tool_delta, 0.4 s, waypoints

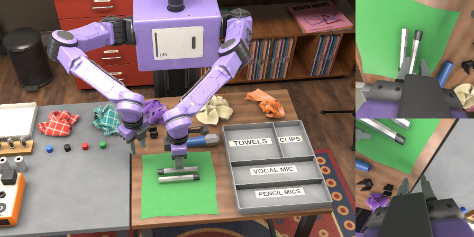R -167 1105 926, 0 100 0, -74 0 -67, 33. L -23 1123 873, 0 100 0, -8 0 100, 27. Base. Camera 1177, -2 72 69, 100 2 0

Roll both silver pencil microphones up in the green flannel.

R515484509500500454500 L454524497500500500503 B500500500
